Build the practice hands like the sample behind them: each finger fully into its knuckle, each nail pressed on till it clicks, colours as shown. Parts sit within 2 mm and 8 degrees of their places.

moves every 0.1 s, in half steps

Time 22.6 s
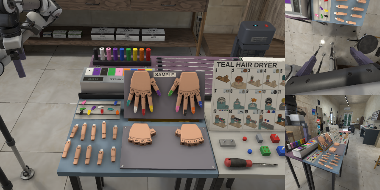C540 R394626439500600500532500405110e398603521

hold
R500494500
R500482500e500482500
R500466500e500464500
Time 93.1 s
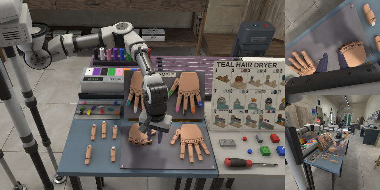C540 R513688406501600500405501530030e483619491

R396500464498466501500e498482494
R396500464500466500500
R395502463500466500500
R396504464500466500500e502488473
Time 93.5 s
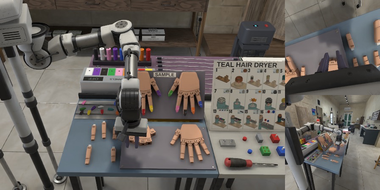C540 R491688399501600500400501506023e483616488

R401508468498468501500e502490470
R422514475500478503500e503496475
R445522482500488503500
R471522489
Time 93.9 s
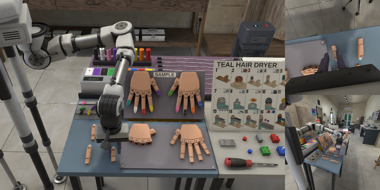C540 R476691394500600499400500493023e483615483

R489518496
R499508498500500500500
hold
R500500500
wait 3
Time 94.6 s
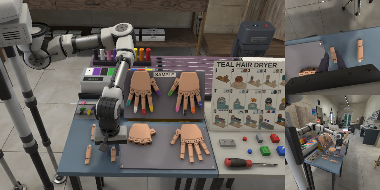C540 R476693394500600500400500493023e484616482

hold
R500508500
R502516499
R500526497
R499528498
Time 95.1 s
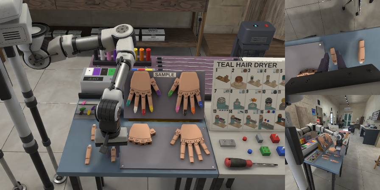C540 R476696394500600499400500493023e484618482

R500526500
R501518502
R500512500e500500497
R500508500
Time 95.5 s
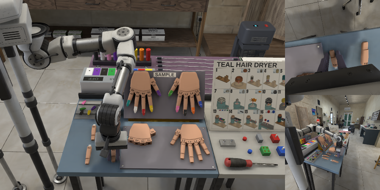C540 R476700394500600500400500493023e484620481

hold
hold
R500500500500500500477
hold
hold
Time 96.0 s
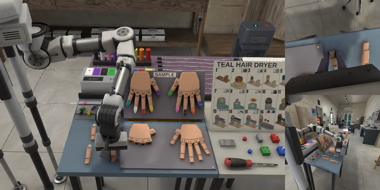C540 R476700394500600500400500493017e484620481

hold
hold
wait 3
R500488500
R501476502
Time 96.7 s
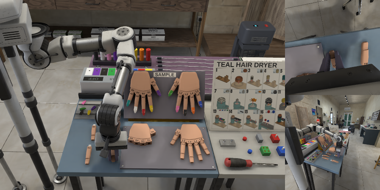C540 R476699394500600499400500493015e484619481

R507458502500498500500
R516448505500496500500
R543450510500490500500e494474518
R569464517500482500500e493478521
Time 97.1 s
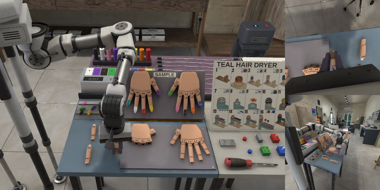C540 R482689395500600499401500488015e483615483

R591480523500476500500e496492521
R600492524500474500500e498502517
R604498526500472500500e500508513
R604500526500470500500e501510507
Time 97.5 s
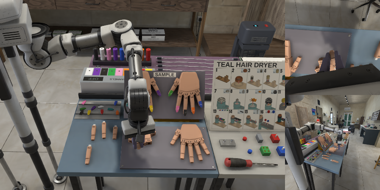C540 R502688400500600499405500469015e483615487

R604502526500472497500e503514500
R600504524500474497500e502510496
R584512520500478500500
R566520517500484500500
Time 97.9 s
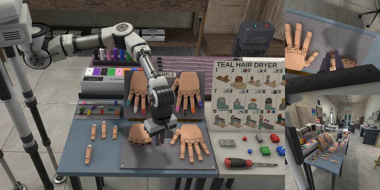C540 R521689405499600499412499453015e483618486

R539530510
R515534506
R500528503
R495516504
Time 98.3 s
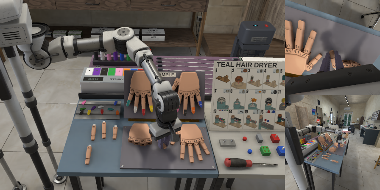C540 R524695406500600500413500451015e484622486

R497506502
R498504501500498500500
hold
hold
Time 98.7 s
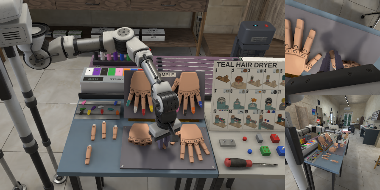C540 R524696406500600500413500451015e484623486

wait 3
R501500502
R501504504
R499506506
R496504508e499496506
R495502509e497492510
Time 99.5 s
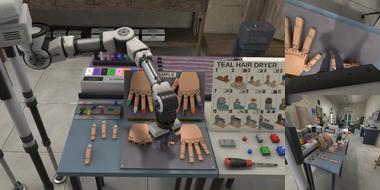C540 R524697407500600500413500451015e484623487

R495502509
R495504509
R498504507
R498504504
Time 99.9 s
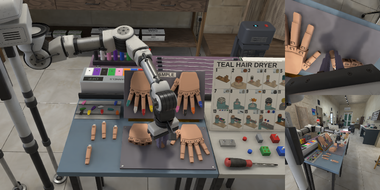C540 R523697409500600500413500451015e484622489

R498504501
R498504504
R498504504
R496504505
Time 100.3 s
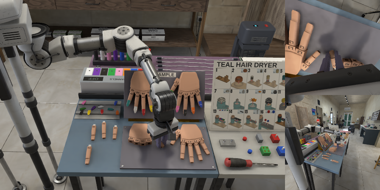C540 R523698410500600500413500451015e483622490

R496502505
R496500508
R495500509
R495500509
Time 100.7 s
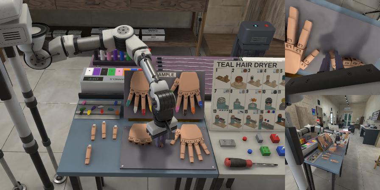C540 R522698411500600500413500451015e483622491

R495500509
R495500509
R495500509
R496500508
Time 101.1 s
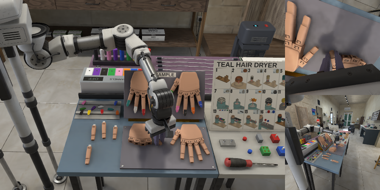C540 R521698413500600500413500451015e483622494

hold
R496500505
hold
hold
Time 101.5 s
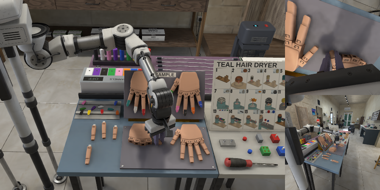C540 R520698413501600499413500451015e483622494

R500500500
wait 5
R500500500500500500510
R502500499500500500505
hold
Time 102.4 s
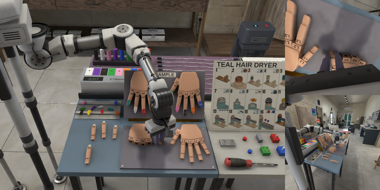C540 R521698413500600499413500451015e483622494

hold
hold
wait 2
R500486500
R497472500500500500505
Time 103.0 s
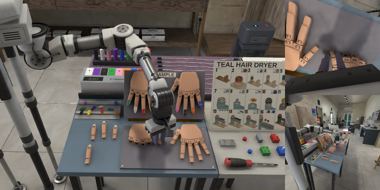C540 R521697413500600499413500451020e483622493

R486458501500502500500
R468454505500504500500
R438460508500510500500e488468527
R409476510500516500500e484468535
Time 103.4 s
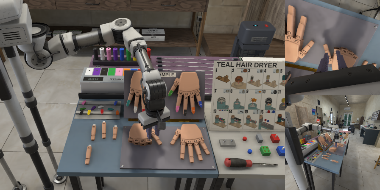C540 R512688414501600499411500455025e481617497

R390490512500522500500e484476538
R386498513501524502500e486484534
R383500513501526502500e488488527
R383500513501526502500e488488524
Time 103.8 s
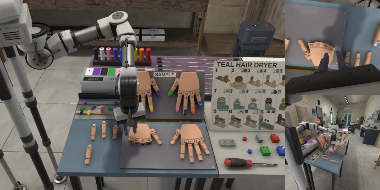C540 R488688417501600500404501471025e478613504

R383500513500526500500e489486516
R383502513500524500500e493490511
R385504511500524503500e497494502
R389508511500522503500e500496497
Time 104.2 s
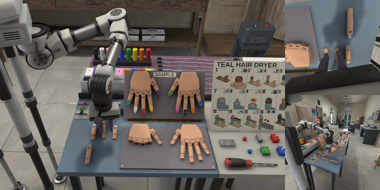C540 R465688419501600500401501488025e476610507

R411514509501516502500
R434522506501510502500
R462522504
R484518502
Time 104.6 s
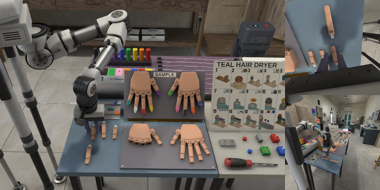C540 R453692421501600500400501494025e478611504

hold
R500504500
hold
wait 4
R500508497
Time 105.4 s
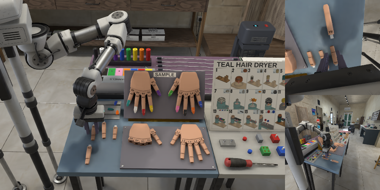C540 R452693421500600500400500494025e478612504

R499516496
R499524496
R499528498
R499526498
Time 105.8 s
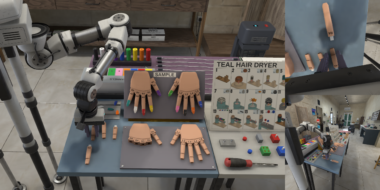C540 R452697420500600500400500494025e479615503

R500518500e503504498
R500512500
hold
R500504500
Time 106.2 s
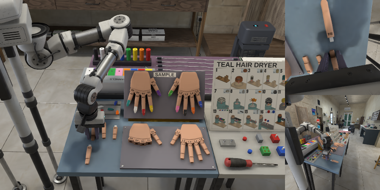C540 R452700420500600500400500494025e479616502

hold
R500500500499500498475
hold
R500500500500500500500
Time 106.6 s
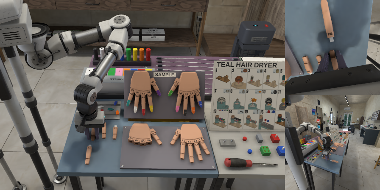C540 R452700420501600499400501494025e479616502

hold
hold
hold
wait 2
R500488500
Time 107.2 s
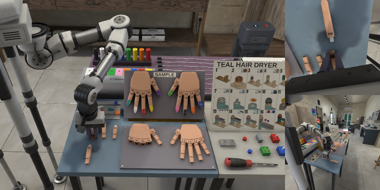C540 R452700420500600500400500494015e479616502

R500474500
R509454495
R523444490
R552450475500498500500e495476496
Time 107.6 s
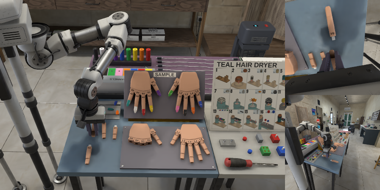C540 R454692419501600500400501494015e478612503

R577466463500496500500e502488486
R596484453500494500500e509502473
R603496453500494500500e513508467
R604500452500494500500
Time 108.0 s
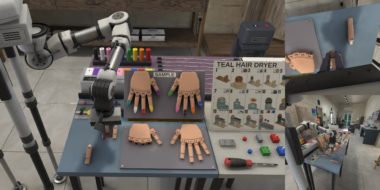C540 R472688411500600500400500491015e479611499

R604500452499494498500
R604502452499494498500
R604502452499494498500e514514446
R604502452500494497500
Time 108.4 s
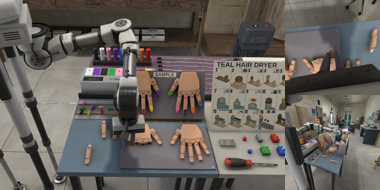C540 R493688401499600500401499486015e482615489

R601504451500494497500
R588516457
R573526466
R544538481e504522469
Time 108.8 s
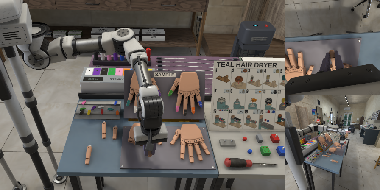C540 R512690392500600500401500484015e485620477

R518544494499498498500e503520488
R502536503e501512502
R498522507e501506504
Re501506504
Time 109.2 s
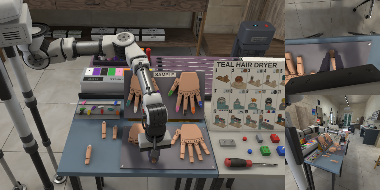C540 R514697392500600499401500483015e485623476

R498502501
hold
hold
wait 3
R500502503500502500500
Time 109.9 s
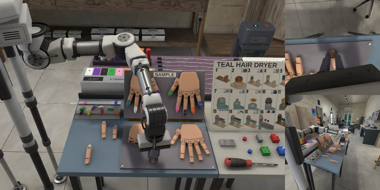C540 R514697392500600499401500483015e485624477

R500506503
R499506506500502500500
R499504508
R499500511
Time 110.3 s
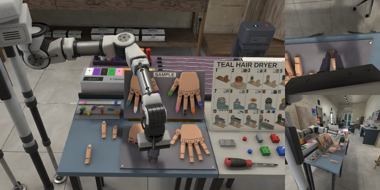C540 R513698393501600499401500484015e485624478

R499500511
R499500511
R497500510
R497500510
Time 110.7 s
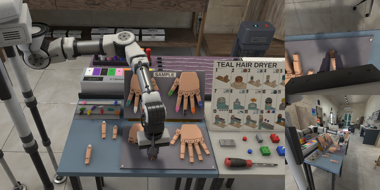C540 R513698396501600499401500484015e485624480

R497500510
R499500508
R501500507
hold
hold
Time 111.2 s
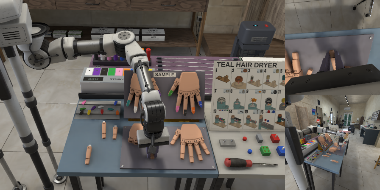C540 R513698397500600499401500484015e485624482

R500500503503502500510
R501500502503502500505
R501500502
R501500502500500500500
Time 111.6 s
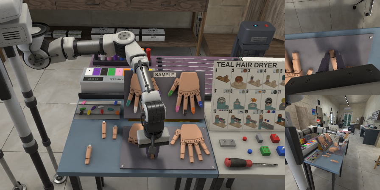C540 R513698397500600500401500485025e485624481

hold
hold
hold
hold
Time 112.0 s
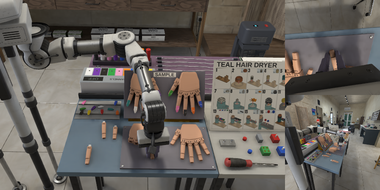C540 R513698397500600500401500485020e485624481

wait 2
R500488500
R498472501500500500505e497478502
R488458507
R473452514
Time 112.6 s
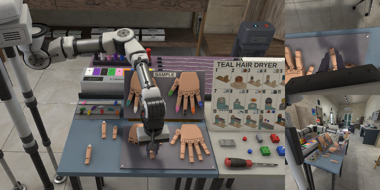C540 R512694397500600500401500485020e484621482

R445460527
R421476542500502500500e487472555
R403490551e484472564
R398498554500504500500e481474560
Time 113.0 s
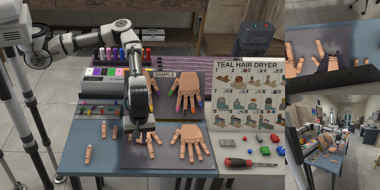C540 R498688405501600499401501486025e482615493

R396500556
R397502553501504502500
R397504553
R400508550501502502500e482488545
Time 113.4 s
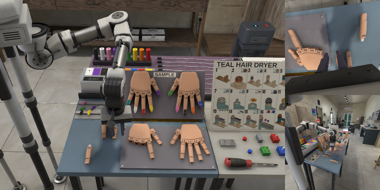C540 R477688416501600500401501488025e478612504

R418514541e486492534
R442522530500502503500e492500522
R468524517e497508510
R485518507
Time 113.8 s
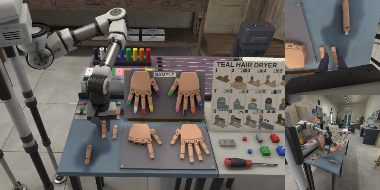C540 R464691422500600500401500489025e476611509

R496510501500500500500
hold
hold
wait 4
R500508500
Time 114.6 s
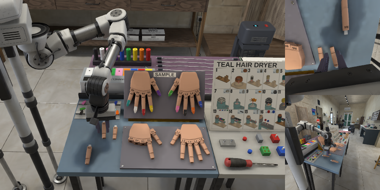C540 R463693423500600500401500489025e476612509

R501516502
R501526502
R501528502
R500524500
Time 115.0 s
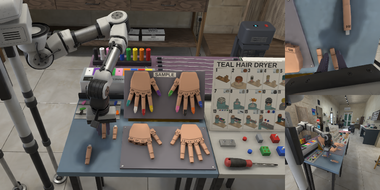C540 R463697423500600500401500489025e477614509

R500518500
R500512500
R500508500
R500504500
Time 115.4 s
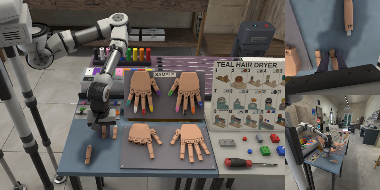C540 R463700423500600500401500489025e477616508

hold
hold
R500500500500500500475
hold
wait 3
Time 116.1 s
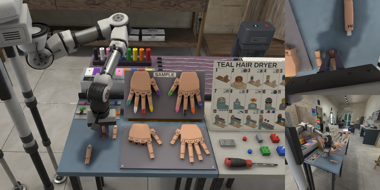C540 R463700423500600500401500489016e477616508

hold
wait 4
R500488500
R502474499
R508454494e493472498
